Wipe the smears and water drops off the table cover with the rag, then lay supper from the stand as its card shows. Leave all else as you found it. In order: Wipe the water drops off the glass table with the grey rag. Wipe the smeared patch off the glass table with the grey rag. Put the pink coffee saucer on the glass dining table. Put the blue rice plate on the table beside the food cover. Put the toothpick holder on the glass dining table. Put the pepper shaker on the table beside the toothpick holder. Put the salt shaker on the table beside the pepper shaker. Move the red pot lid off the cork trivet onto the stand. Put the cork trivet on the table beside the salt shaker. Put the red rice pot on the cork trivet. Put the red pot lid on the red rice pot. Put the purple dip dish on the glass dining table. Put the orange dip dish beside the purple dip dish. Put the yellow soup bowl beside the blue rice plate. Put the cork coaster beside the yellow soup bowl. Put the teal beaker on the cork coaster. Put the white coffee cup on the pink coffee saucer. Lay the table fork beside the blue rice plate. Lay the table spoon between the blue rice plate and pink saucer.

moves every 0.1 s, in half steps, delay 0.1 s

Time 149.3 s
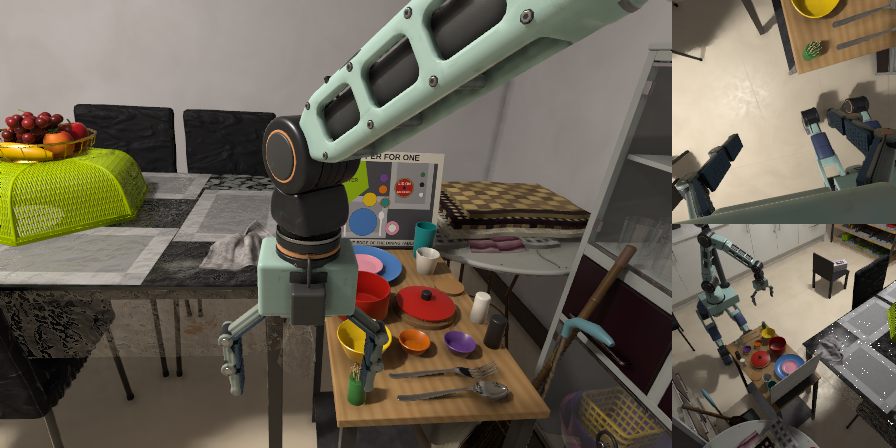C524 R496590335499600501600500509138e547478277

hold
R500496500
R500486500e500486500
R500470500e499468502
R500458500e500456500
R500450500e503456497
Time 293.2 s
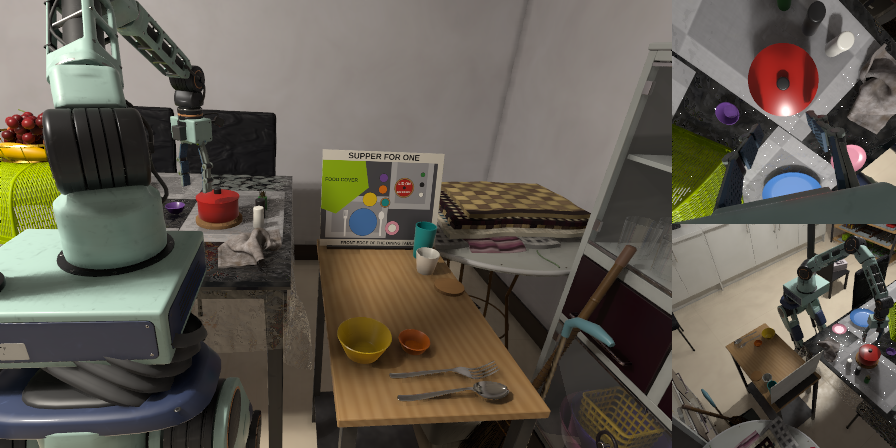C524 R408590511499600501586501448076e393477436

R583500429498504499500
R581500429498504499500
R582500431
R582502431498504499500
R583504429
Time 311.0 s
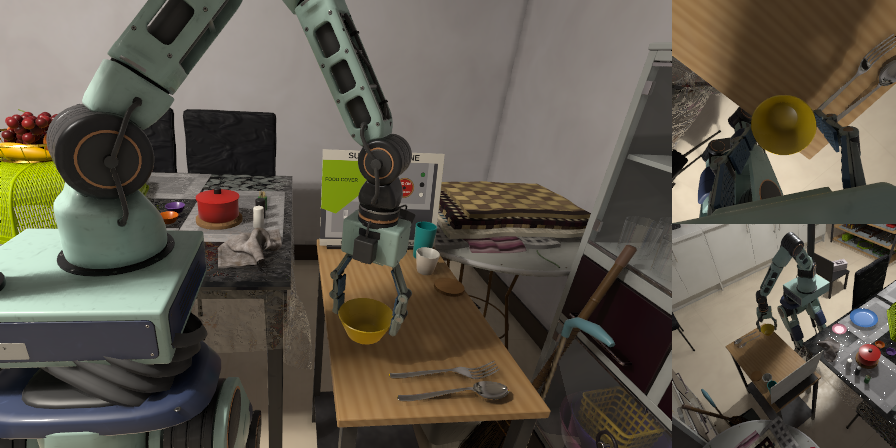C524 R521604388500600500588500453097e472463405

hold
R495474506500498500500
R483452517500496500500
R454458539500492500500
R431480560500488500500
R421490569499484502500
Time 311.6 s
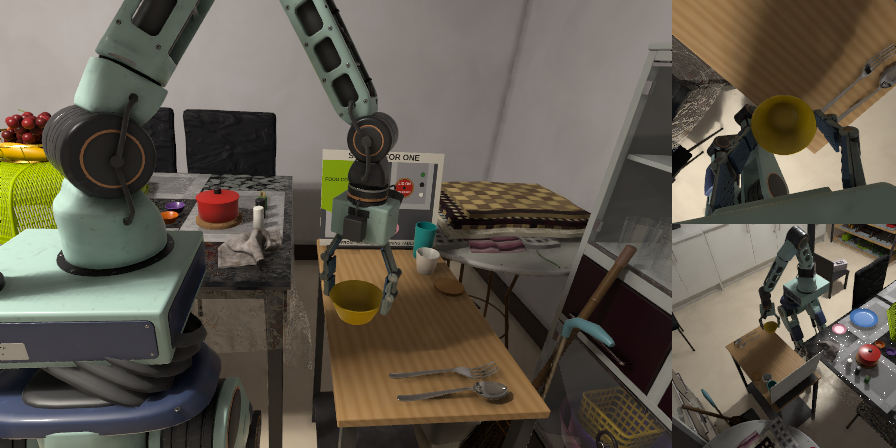C524 R517597393500600501590500456097e464458404

R419490568499484502500
R421490569500486500500
R419490571502486501500
R421490569500484503500
R421488569500484503500
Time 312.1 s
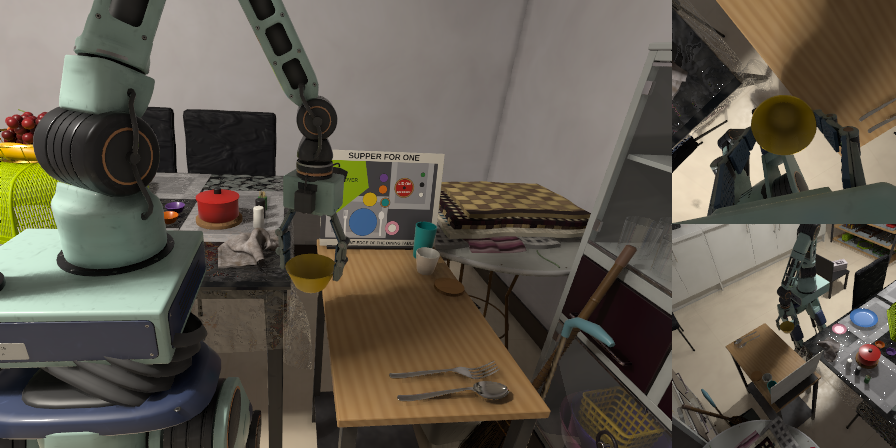C524 R493594414501600500595499470097e446452405

R421488569502484501500
R419490568502484501500
R418492567502484501500
R416492568502486501500
R416492565502486501500
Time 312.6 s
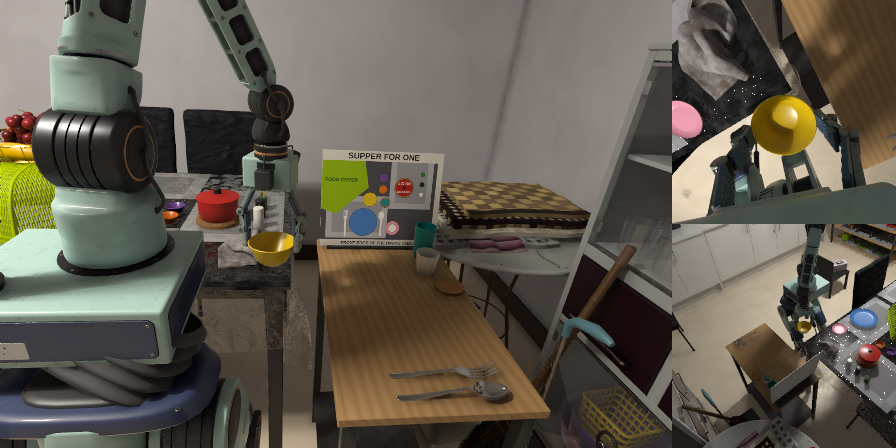C524 R473592431501600500599499483097e433449403

R416494565500484503500
R416496563500484503500
R413496563502484501500
R413496560502484501500e460508513
R413498557502484501500
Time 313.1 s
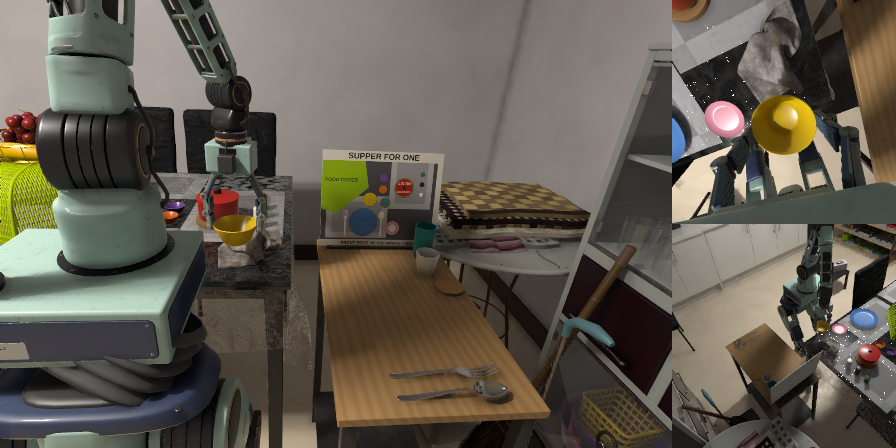C524 R447590450501600500600499499097e423449404

R413500557502486501500
R411500556502486501500
R410500555500484503500
R410502555502484501500
R408504553500484500500
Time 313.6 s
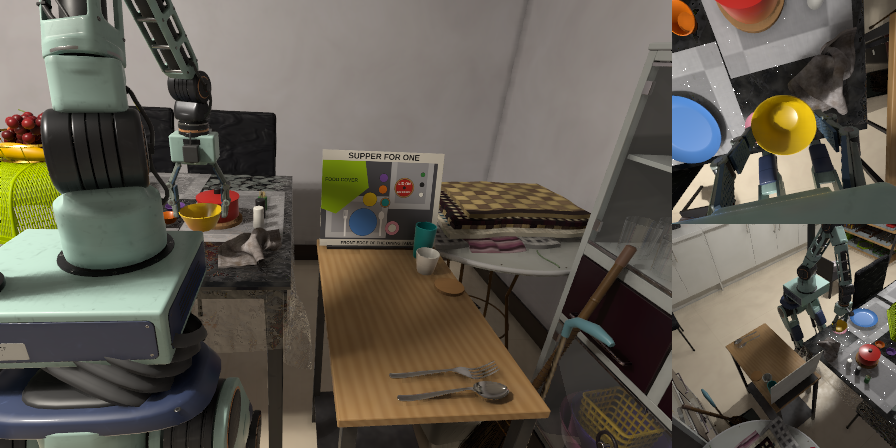C524 R423590465500600500599500513097e412452410

R406504552500484500500
R405506551502484501500
R405506548502486501500
R405506548500486503500
R405506548500484503500
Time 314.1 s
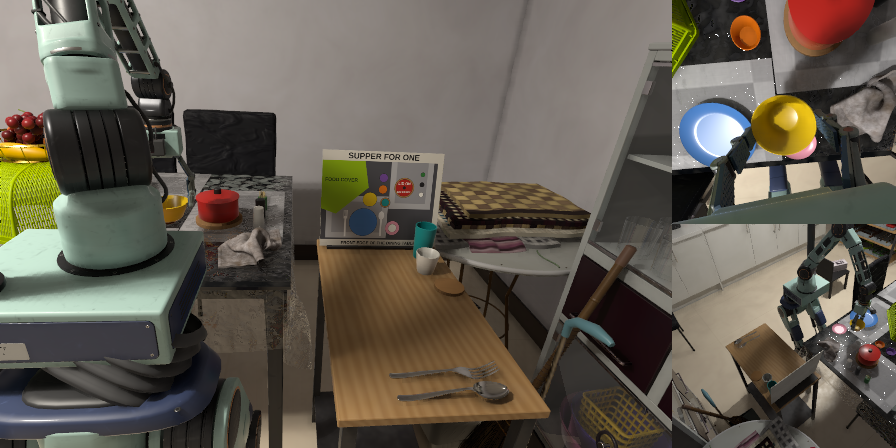C524 R397592479501600500596499527097e401459417

R406506549502484501500
R405506548502484501500e452538523
R405508548502484501500
R410514547502486501500
R429526537502488501500
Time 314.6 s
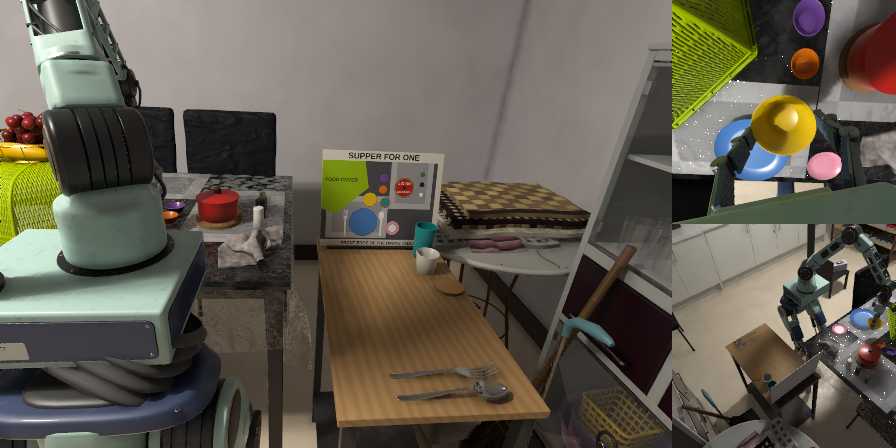C524 R371594492501600499591500542097e388469424

R447540526502492501500
R470554514503496503500
R489562507
R502554501
R501540498500500500500
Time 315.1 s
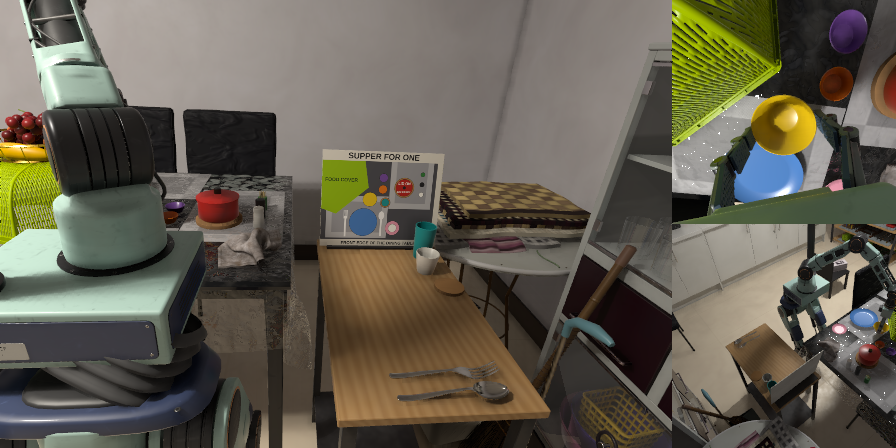C524 R361605497500600500589500546097e381481431

R501528498
R502522501500500500519
R502512501
hold
hold
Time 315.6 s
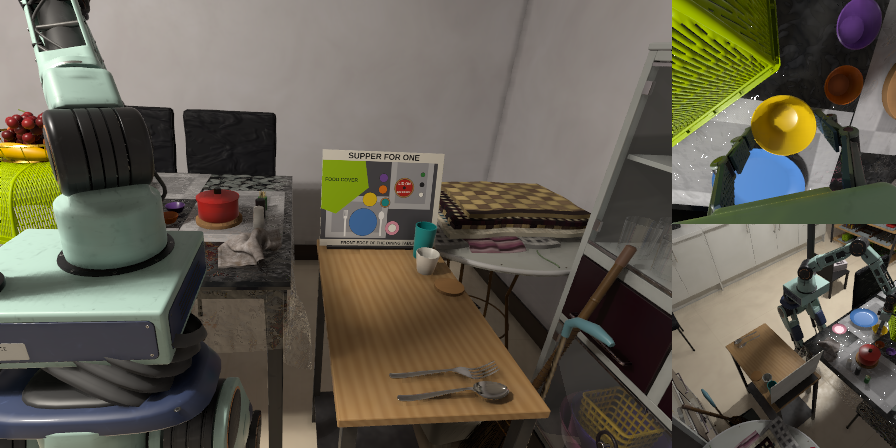C524 R361612497500600500589500546097e380485434

hold
hold
hold
hold
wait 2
R500470500
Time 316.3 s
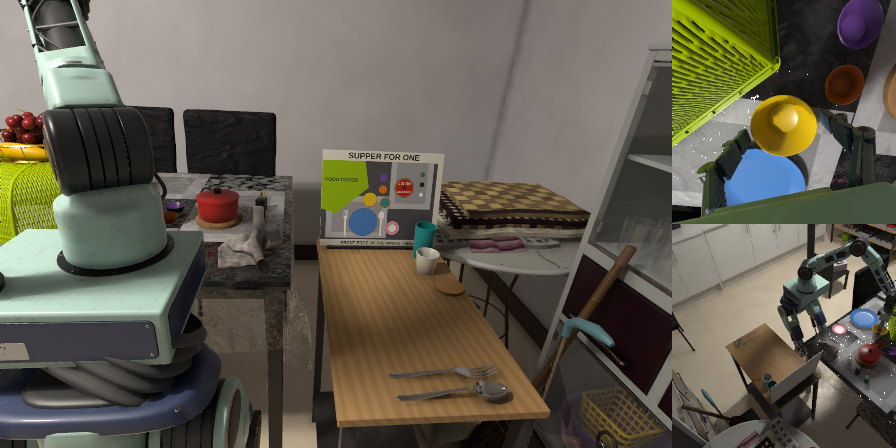C524 R361613497500600500589500546116e380485434

R506444500
R533440491
R565458484
R591474482
R603486477500500500474
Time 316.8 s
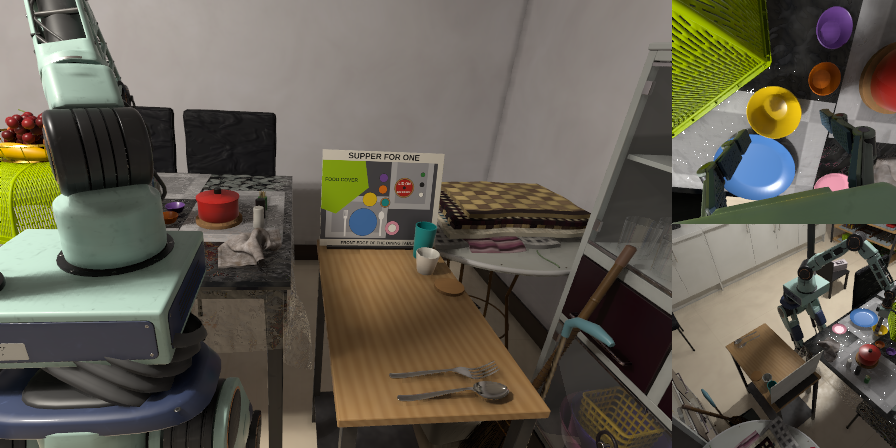C524 R368602496500600501589500546116e386476430

R604492475e545468491
R604492475
R607492475
R609492477
R606492477
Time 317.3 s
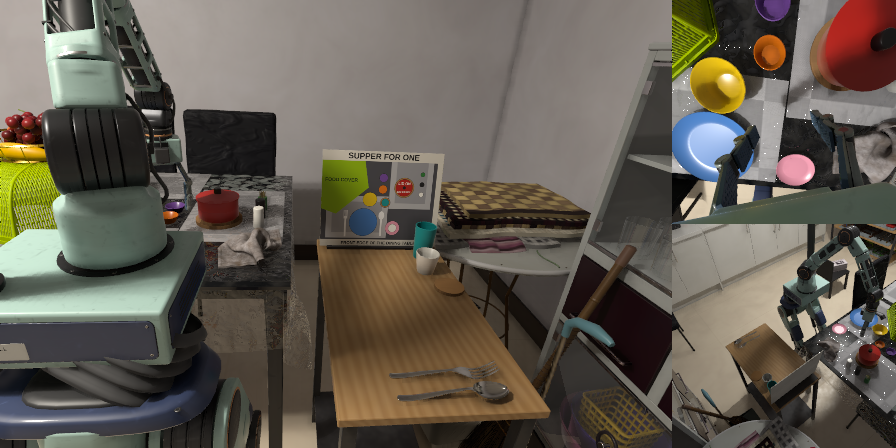C524 R397599489500600501589500546090e400466427

R604492475498502499500
R604494475
R606494477
R606494477
R606494477
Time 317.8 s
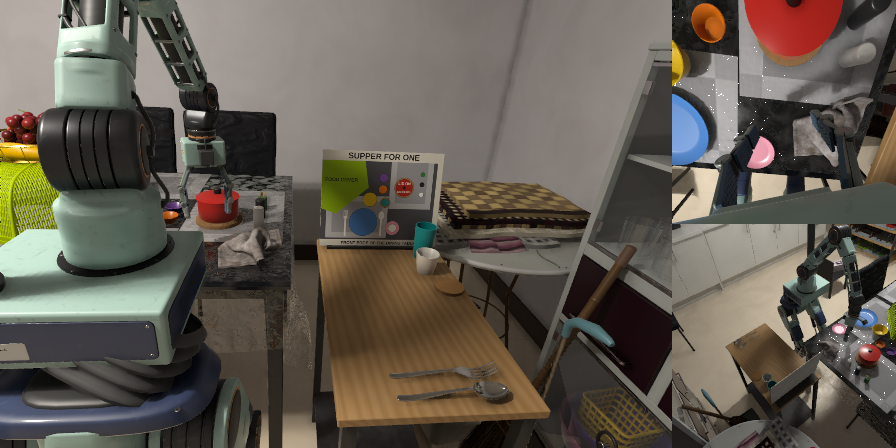C524 R426597483500600501589500546090e414461425

R606494477e545496499
R606496477e544498501
R607498475e547502503
R606498477e548504502
R606500477500500500500e550506503
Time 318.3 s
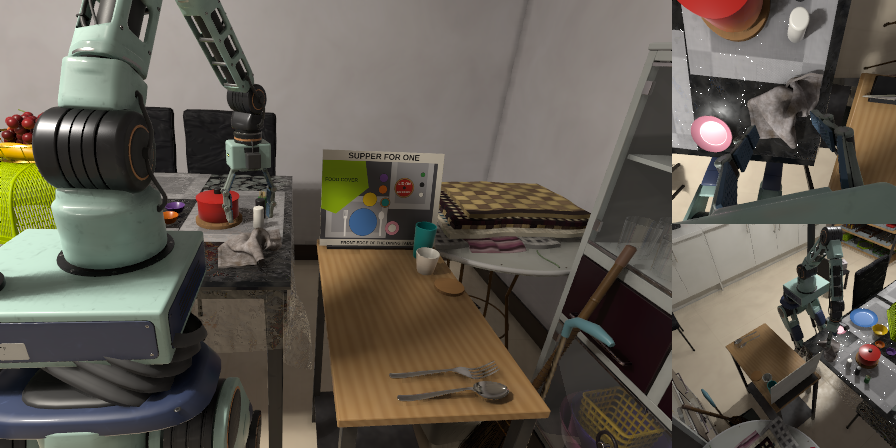C524 R455596476500600501589500546090e428460425

R606500477
R606500477500502500500
R606500477
R606502477
R606504477
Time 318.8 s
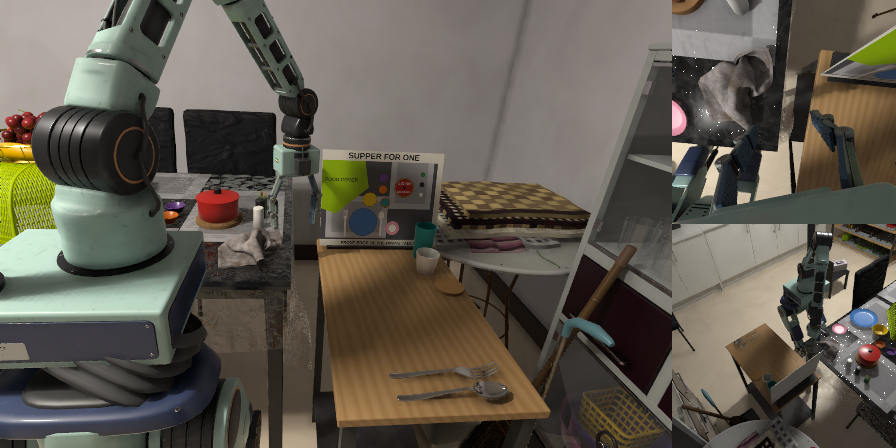C524 R484596469499600500589501545090e443462425

R607504475
R609504477
R606506477
R606506477e556534505
R607506478
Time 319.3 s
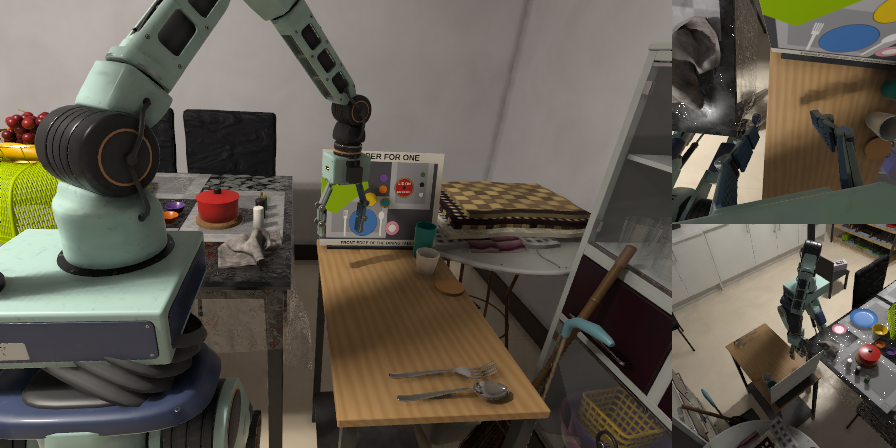C524 R513597463499600500589501545090e459469426

R607506478
R607508475
R606508477
R607508478
R605508478501502498500
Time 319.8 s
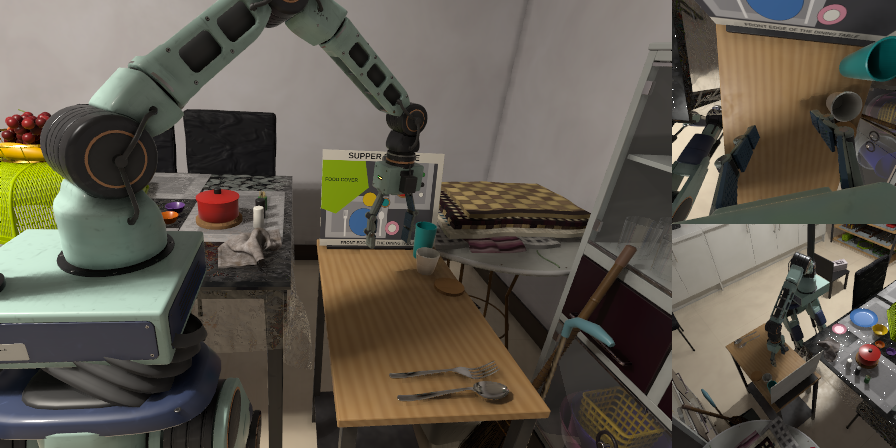C524 R542598456499600500589501545090e476480425

R606508477
R606510477
R602516479
R589524481
R553536490
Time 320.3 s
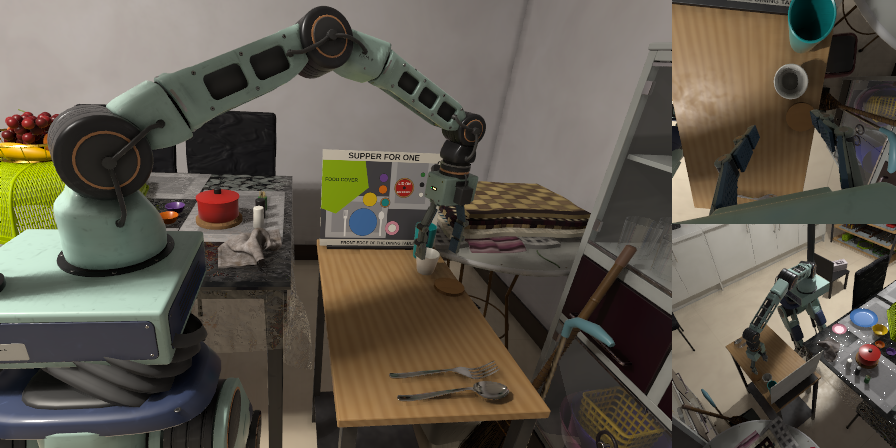C524 R571601450499600500590501544090e495500420

R521542497
R506528502
hold
hold
R499500502
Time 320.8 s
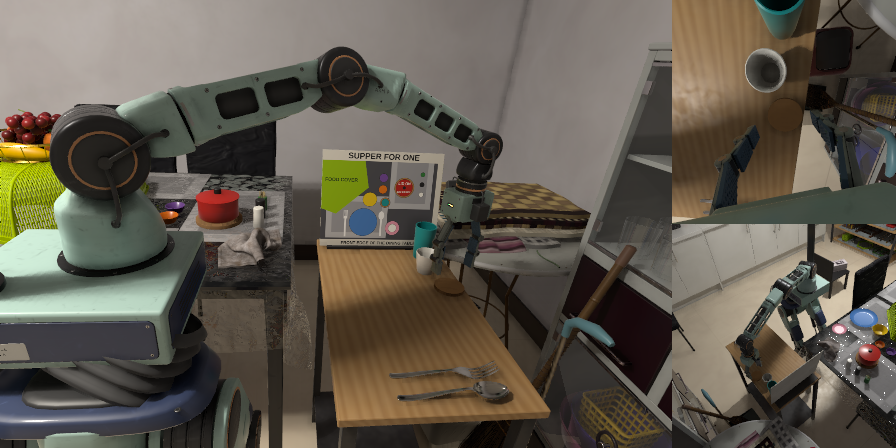C524 R578608448500600500590500544090e500511419

hold
hold
hold
hold
R501518498
R503538497
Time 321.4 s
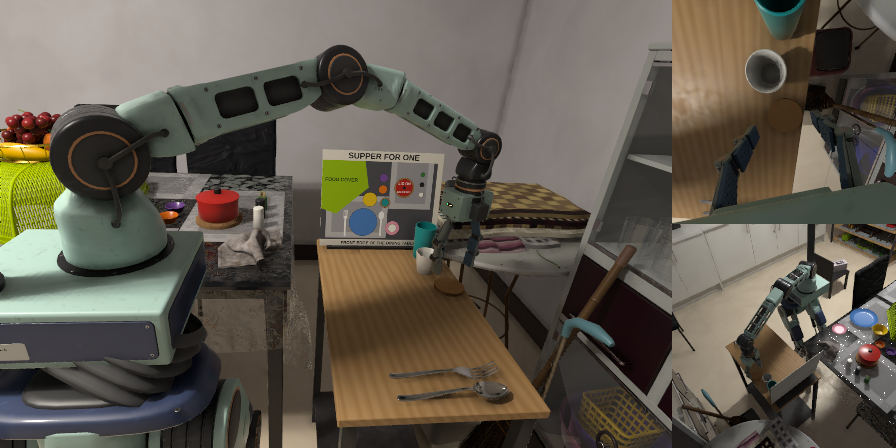C524 R578608448500600500590500544090e500511419

R503546497
R501538498
R501532498
R501532498
R500520500
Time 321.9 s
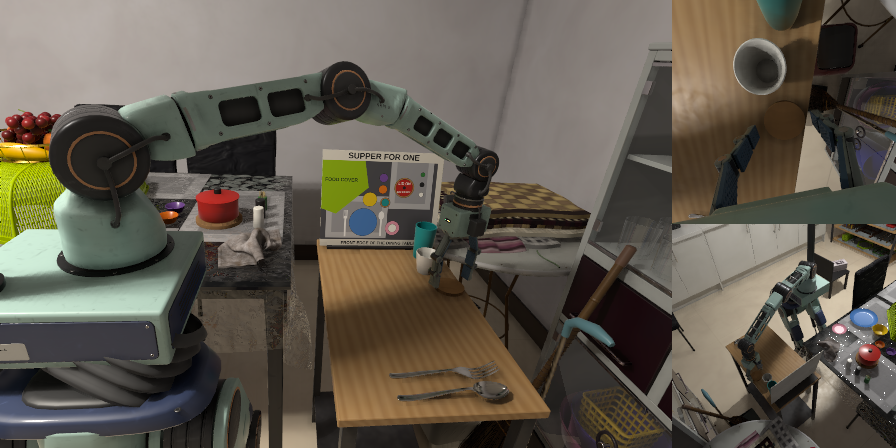C524 R578618448500600500590500544090e502517419

hold
hold
R500500500500500500468
hold
hold
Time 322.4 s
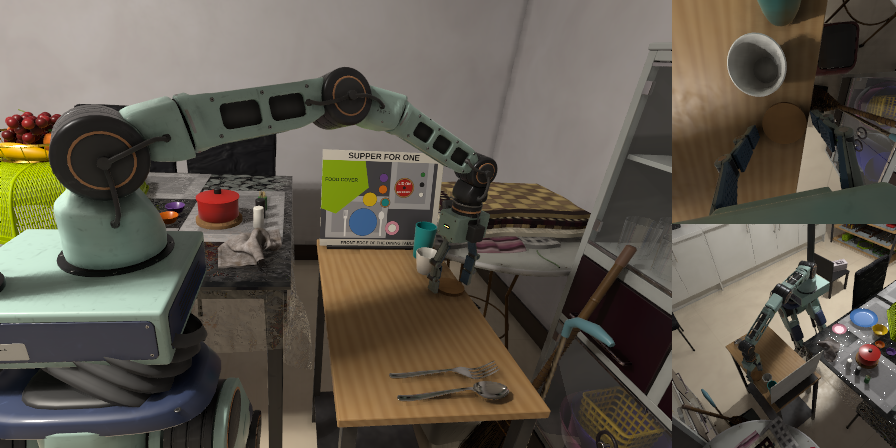C524 R578621448500600500590500544089e502518419

hold
hold
hold
R500496500
R500476500
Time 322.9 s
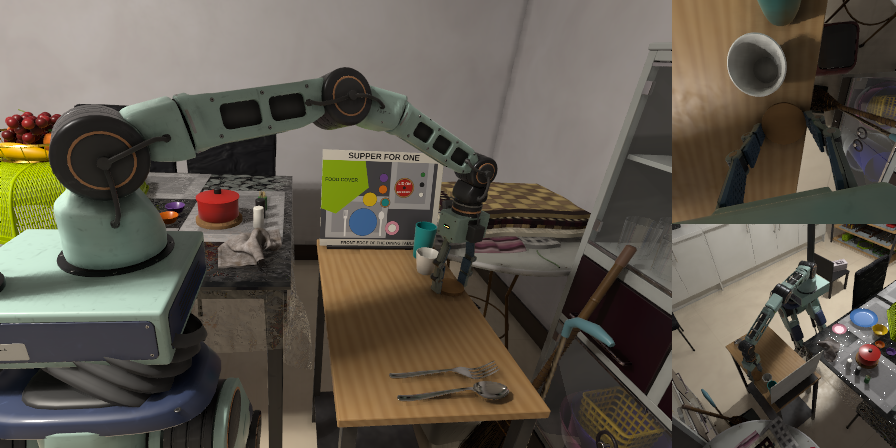C524 R578621448500600500590500544069e502518419

R500454500e492472504
R500446500e490472505
R500454500
R500474500
R500492500
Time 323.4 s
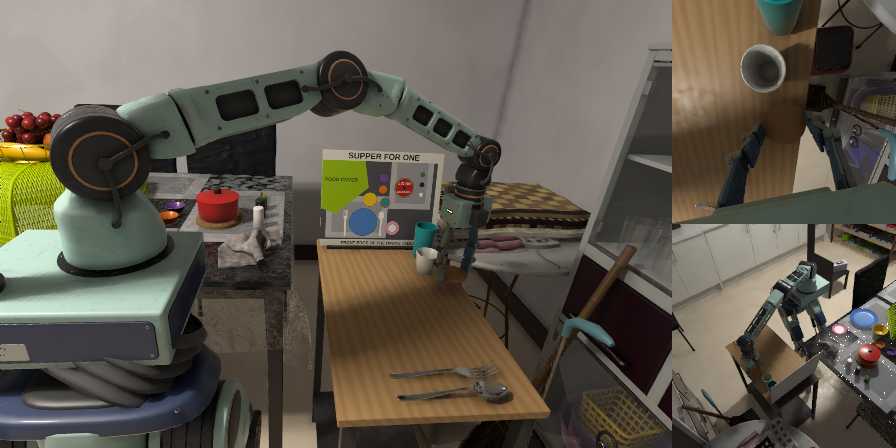C524 R578611448500600500590500544069e500512419

hold
hold
R497470500
R489444504
R457444511500498500500
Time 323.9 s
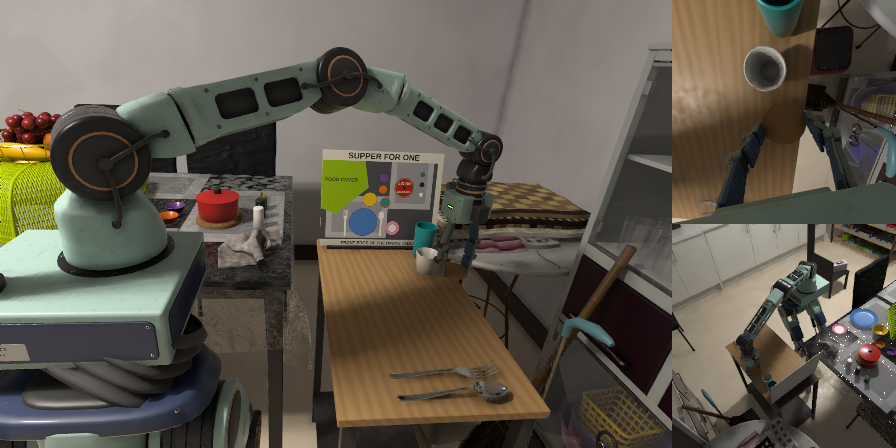C524 R578608448500600500590500544069e500510419

R422464518499496502500
R401478524
R394486526499496502500
R394490526499496502500
R396490525499496502500
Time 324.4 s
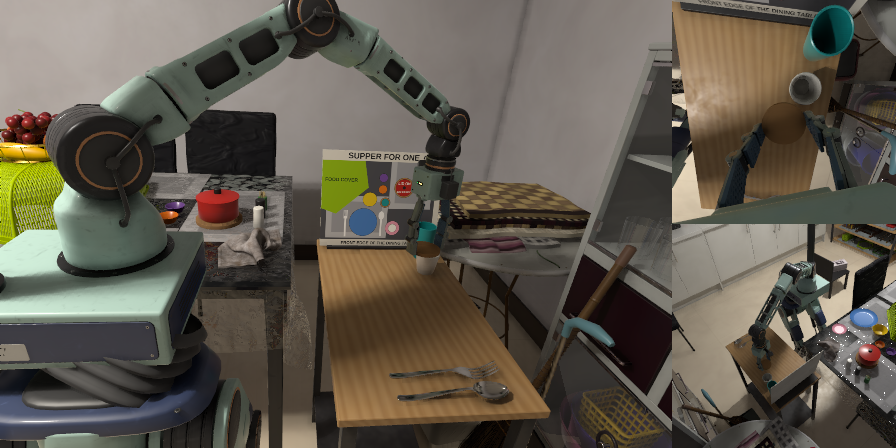C524 R558598453500600501589499546069e485488423

R394492523499496502500
R396492525499496502500e434454513
R396492525499496502500
R394492526499496502500
R394492526
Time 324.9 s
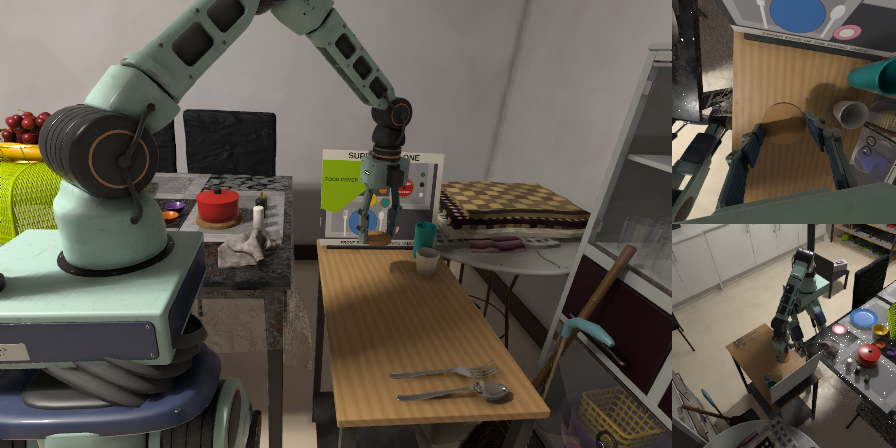C524 R530596460501600500587499550069e468474426

R394492526499496502500
R394494526
R396496525499496502500
R394498526499496502500
R394498526500496500500
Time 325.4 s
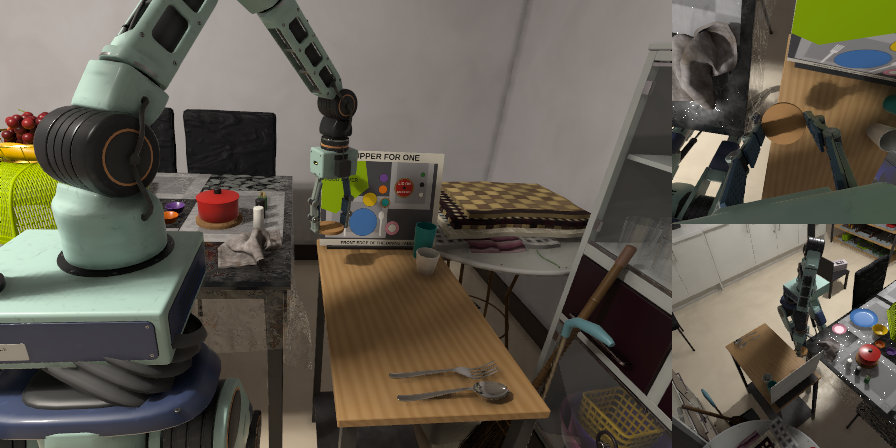C524 R504594466501600500585500552069e451465425

R396498525500496500500
R397500526500496503500e446488502
R396502525500496503500
R397502526500496500500
R394502526500496500500
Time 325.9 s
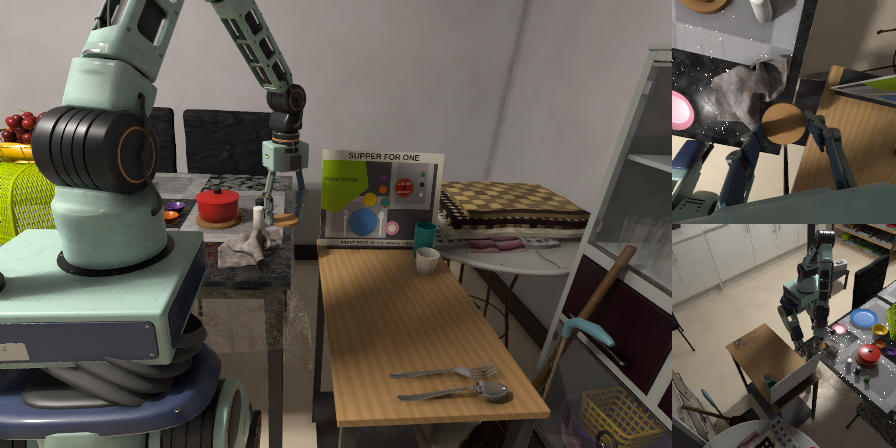C524 R472594474500600500583500556069e436461425

R394504526499496502500
R396506525499496502500
R396506525
R397508526502496501500
R396508527
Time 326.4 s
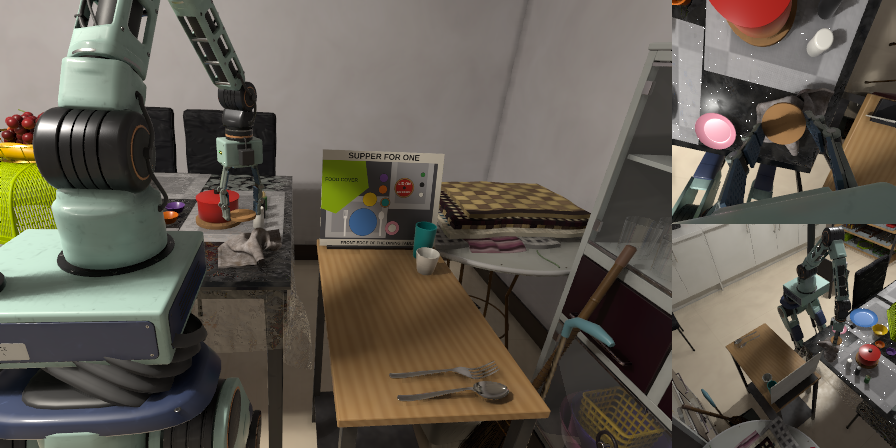C524 R443595481500600500581500558069e423461426

R396508527500496500500
R394508526500496500500
R396508525502496501500
R396508525502496501500
R396510527500496500500e444524510
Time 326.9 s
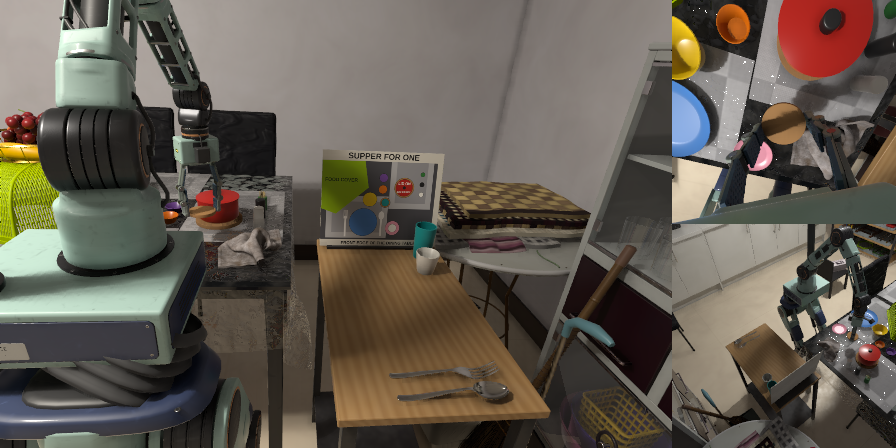C524 R414598488500600500579500561069e410464428

R400514526500496500500e444528513
R417526521e456532518
R440540515500498503500e468534523
R467556509e480536527
R486564504e488536529
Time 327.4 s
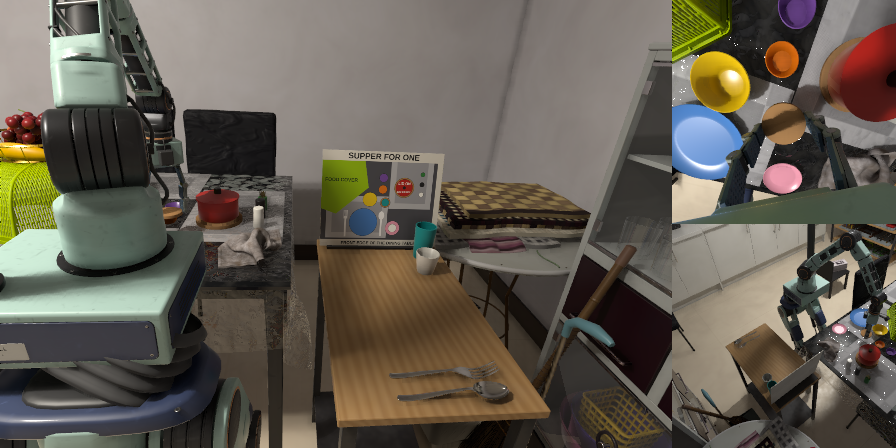C524 R391604494500600499577500563069e397472433

R497554500e495530525
R500540500e497520516
R501530498e498516512
R500524500501500498518e499512510
Re500506506
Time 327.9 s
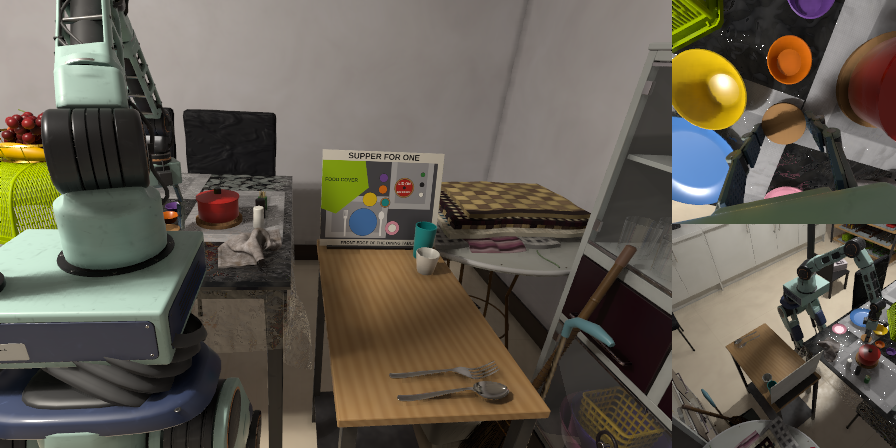C524 R389617495499600500577501564069e395480439

R502502501
R500500500
hold
hold
hold
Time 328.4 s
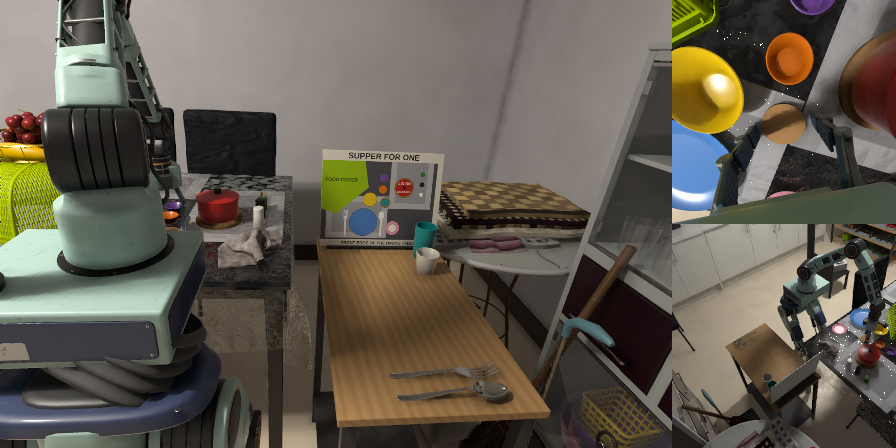C524 R389618495500600500577500563088e395481440

hold
R500472500
R503442500
R519426495502502501500
R540432489502504501500
R568452484502506501500
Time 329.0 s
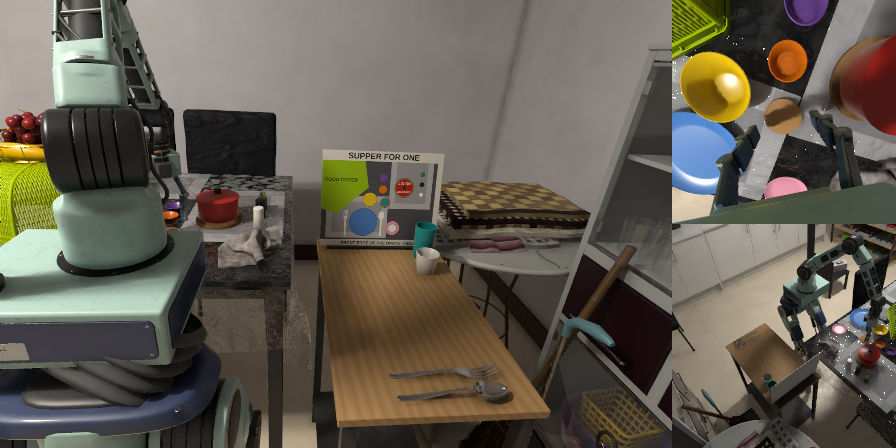C524 R390608494500600501578500563088e397474435

R590472477503510503487
R601482473505510504500
R603484474505510504500e552470479
R603484474503512503500
R601484473504512501500
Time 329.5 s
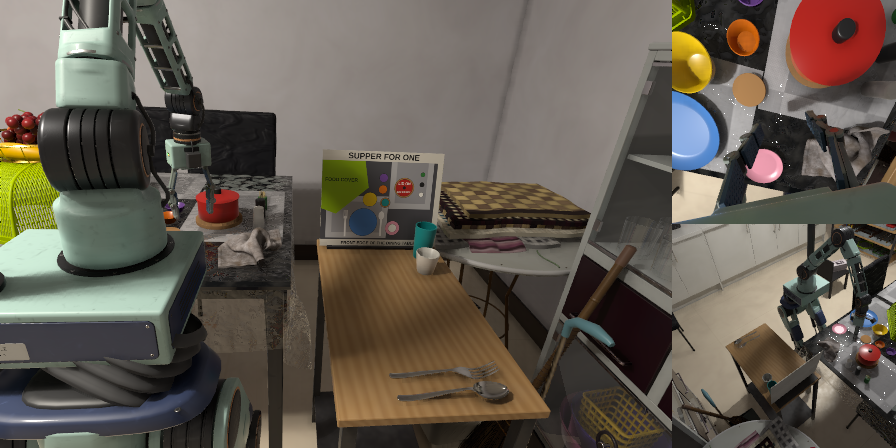C524 R414600488497600505583500556075e411464428

R603484474504512501500
R602484476503510503500
R605486478503510503500
R603488480506510502500
R604488483506510502500
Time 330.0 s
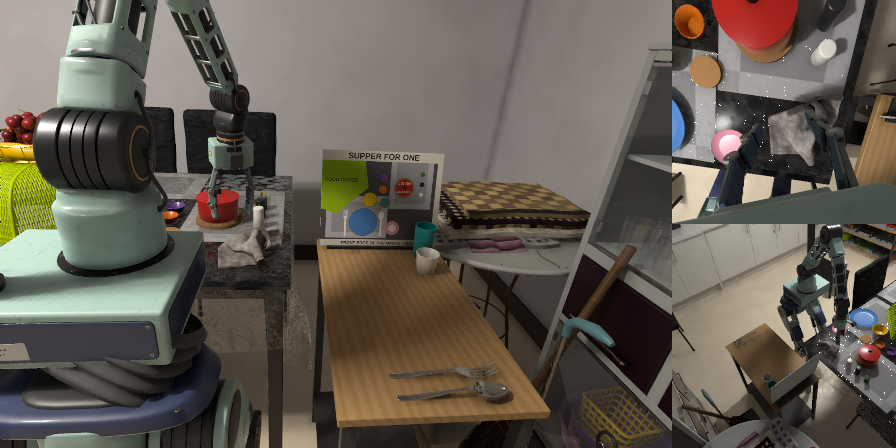C524 R442595482495599509588500547075e427458422

R605488487504512501500
R607490491503512503500
R607492494503510503500
R606494495504510501500
R606494498506510500500
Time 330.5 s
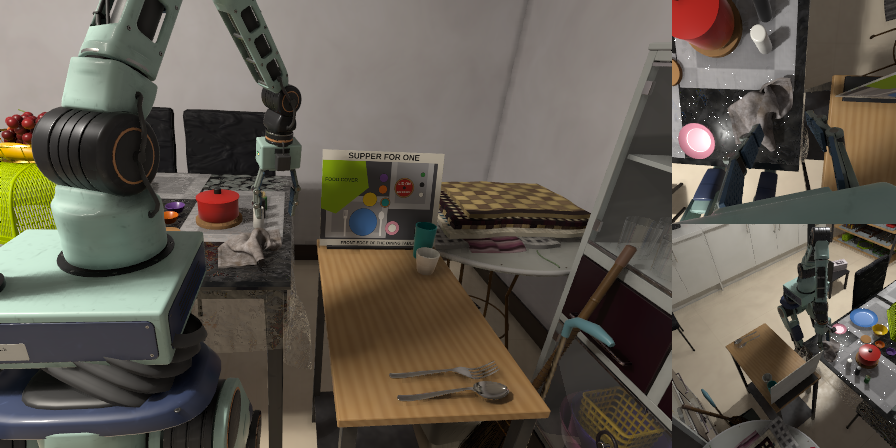C524 R471592478493599514592501538075e442458420

R605494502507512501500e546518507
R608494505507514501500
R607496506507514501500
R609498508507512501500
R609498511506512500500
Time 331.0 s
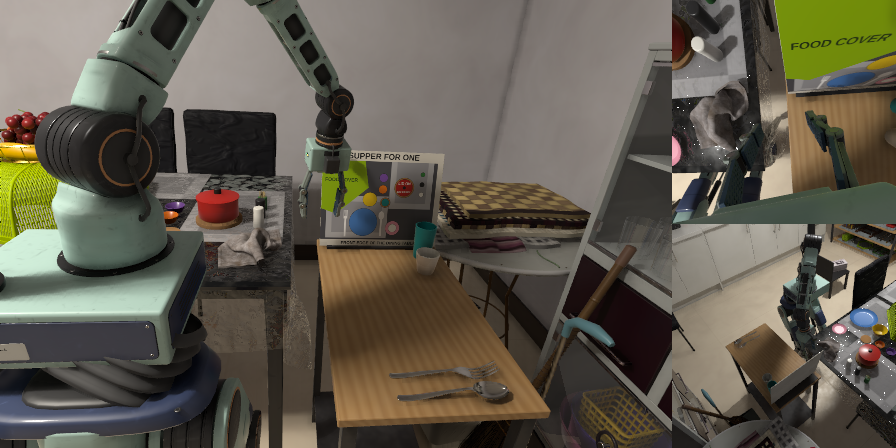C524 R500591478494598520596500528075e455464421

R608500515506512500500
R605500515507512501500
R608500515508512499500
R608500518508512499500
R605502521507512501500
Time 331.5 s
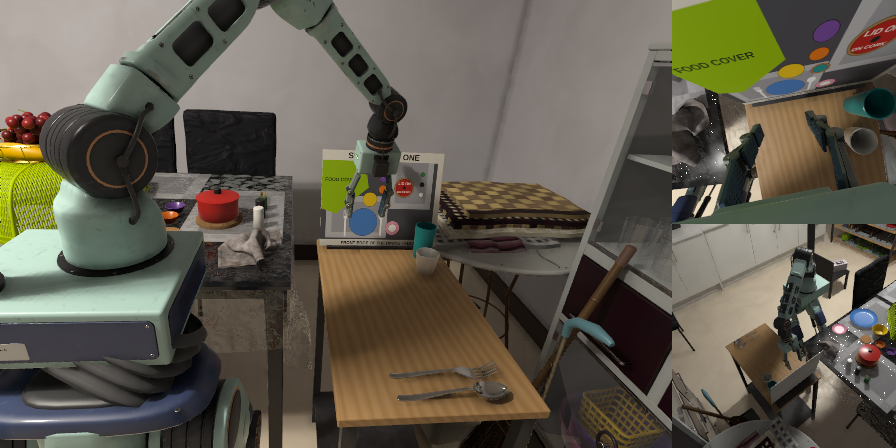C524 R530590482495596526598500517075e471475424

R605502521506512500500
R605502521507512498500
R598502520507510498500
R588502517506510500500
R569502514506508500500
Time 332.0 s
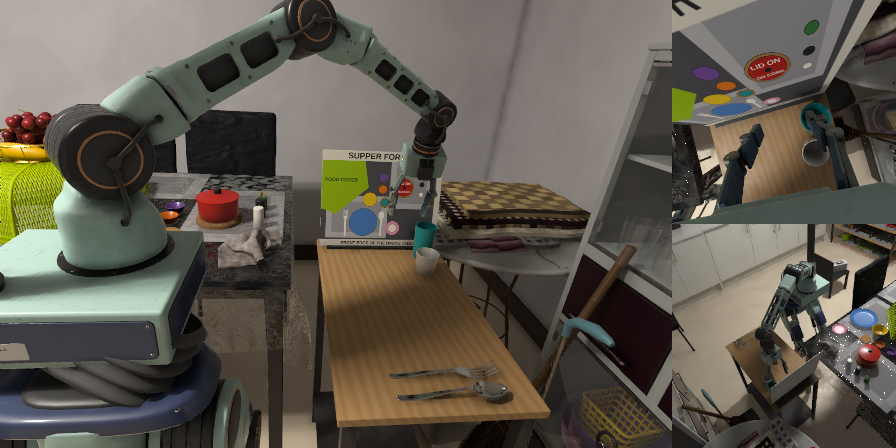C524 R558591487497595531600500507075e488493425

R549500510506506500500
R525500508
R507500504
hold
hold
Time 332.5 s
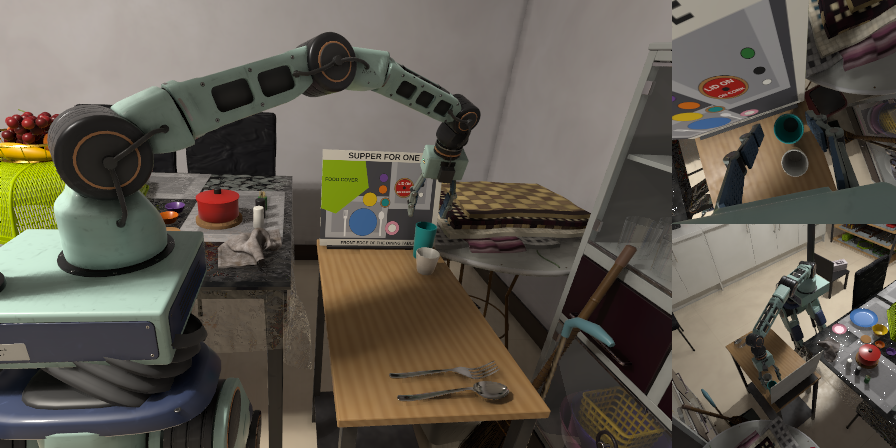C524 R569591489498594534600501503075e495506424

hold
hold
hold
R503520497
R506540492
R505546494
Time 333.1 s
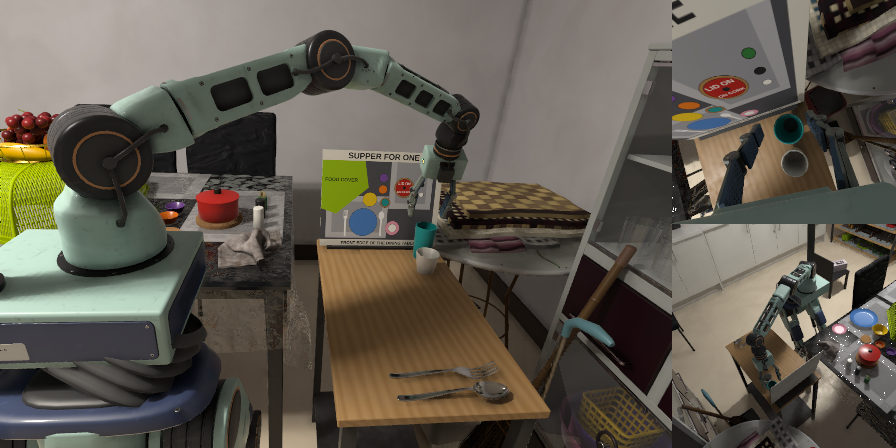C524 R569592489499594534600500503075e495506424

R503538497
R501536498
R501532498e498516509
R501520498e496510507
R500506500
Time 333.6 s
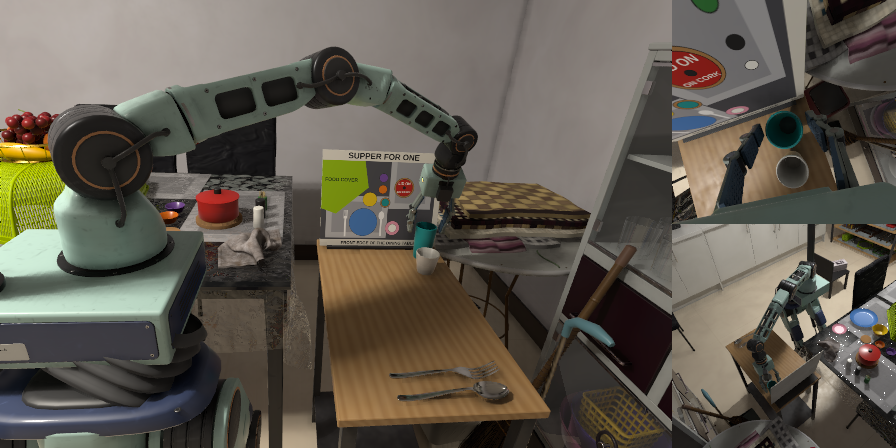C524 R570602488499594534600501503075e496511425

hold
R499500502498500499468
hold
hold
hold
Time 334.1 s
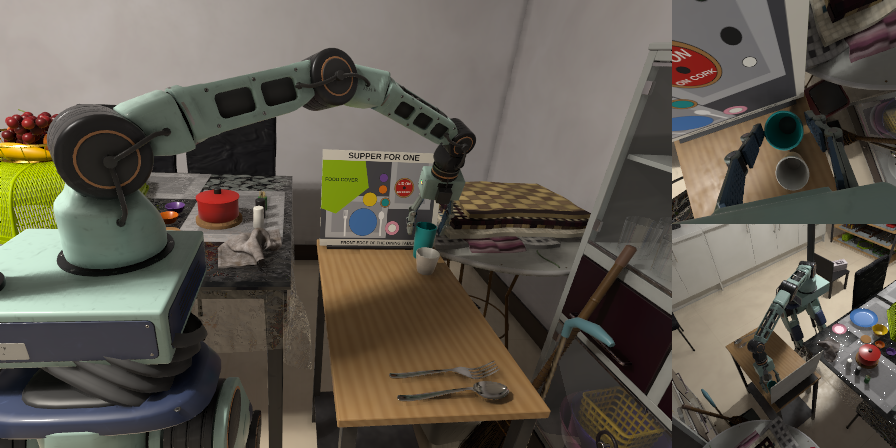C524 R570604488499594534600500503068e496512425

hold
hold
R500496500
R500476500
R500454500
